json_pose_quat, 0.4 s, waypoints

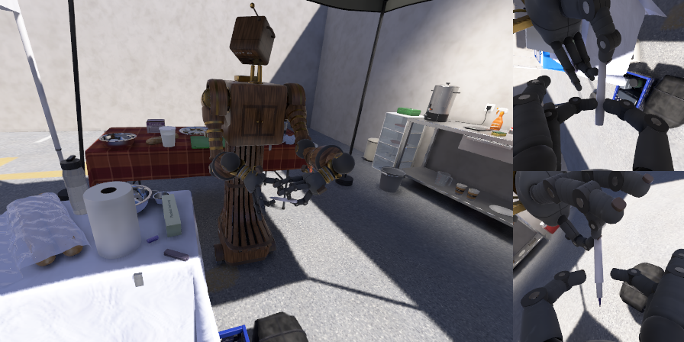R 636 -72 144, 58 67 -46, 58 -74 -34, 32, tips 0 -26 129, 23 102 129, 0 24 131, -23 102 130. L 679 -49 158, -12 -78 -62, -14 63 -76, 7, tips 0 15 129, 23 -77 145, 0 -9 130, -23 -77 145. Camera 1336 -409 581, -87 30 -39, 30 95 6
{"right": {"position": [0.636, -0.072, 0.144], "rotation": [0.305, -0.831, -0.195, -0.422], "gripper": 0.032, "thumb": [0.000, -0.026, 0.129], "index": [0.023, 0.102, 0.129], "middle": [0.000, 0.024, 0.131], "ring": [-0.023, 0.102, 0.130]}, "left": {"position": [0.679, -0.049, 0.158], "rotation": [0.085, 0.038, -0.899, 0.429], "gripper": 0.007, "thumb": [0.000, 0.015, 0.129], "index": [0.023, -0.077, 0.145], "middle": [0.000, -0.009, 0.130], "ring": [-0.023, -0.077, 0.145]}}

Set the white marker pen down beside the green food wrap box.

{"right": {"position": [0.638, -0.069, 0.139], "rotation": [0.304, -0.832, -0.194, -0.422], "index": [0.023, 0.103, 0.129]}, "left": {"rotation": [0.084, 0.039, -0.899, 0.429], "gripper": 0.000, "thumb": [0.000, 0.008, 0.124], "index": [0.023, -0.076, 0.145], "middle": [0.000, 0.006, 0.120]}}
